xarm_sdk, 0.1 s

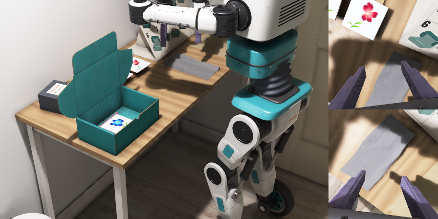R 401 -34 146, -1 0 -100, 69 -72 0, 75. L 484 99 146, 1 0 -100, 69 -73 1, 75. Base. Camera -884 1458 1106, 58 -58 -57, -71 -71 0
right.set_servo_cartesian([401.4, -33.9, 145.7, -179.7, 0.2, 43.5])
right.set_gripper_position(499)
left.set_servo_cartesian([483.9, 99.5, 145.7, 179.7, -0.7, 43.2])
left.set_gripper_position(497)
base.move(0.0, 0.0, 0.0)

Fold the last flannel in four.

right.set_servo_cartesian([409.8, -38.9, 155.5, -180.0, 0.1, 47.1])
left.set_servo_cartesian([480.8, 104.9, 155.1, 180.0, -0.6, 46.7])
